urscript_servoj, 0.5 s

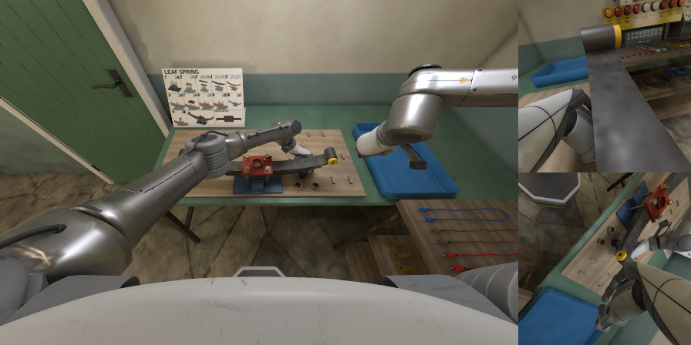R joints 90 86 -96 128 -119 70 159, 498 -395 274, 33 -77 -54, 34 63 -69, 0, tips 18 40 123, 19 62 123, 7 47 80, -11 44 72. L joints 67 -1 -69 44 108 -57 -36, 577 -206 36, -42 -7 -90, -14 99 -2, 20, tips 16 -25 122, 17 -74 123, 7 -47 80, -11 -43 71. Torso joints 805. Base. Head 0 55. Camera 128 -3 692, 57 0 -82, 0 -100 0
servoj([1.5663, 1.5077, -1.6789, 2.2294, -2.0685, 1.2203, 2.7790]) # right
rq_move(255) # right
set_thumb([0.018, 0.040, 0.123]) # right
set_index([0.019, 0.062, 0.123]) # right
set_middle([0.007, 0.047, 0.080]) # right
set_ring([-0.011, 0.044, 0.072]) # right
servoj([1.1757, -0.0101, -1.2110, 0.7607, 1.8931, -0.9964, -0.6218]) # left
rq_move(207) # left
set_thumb([0.016, -0.025, 0.122]) # left
set_index([0.017, -0.074, 0.123]) # left
set_middle([0.007, -0.047, 0.080]) # left
set_ring([-0.011, -0.043, 0.071]) # left
set_torso([0.805])
set_base([0.000, 0.000, 0.0000])
set_head([-0.0015, 0.9589])

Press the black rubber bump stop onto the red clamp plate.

set_thumb([0.018, 0.039, 0.123]) # right
set_index([0.019, 0.061, 0.123]) # right
set_middle([0.007, 0.047, 0.081]) # right
rq_move(249) # left
set_thumb([0.017, -0.044, 0.118]) # left
set_index([0.021, -0.056, 0.117]) # left
set_middle([0.007, -0.047, 0.073]) # left
set_ring([-0.011, -0.044, 0.065]) # left
set_base([0.000, 0.000, -0.0001])
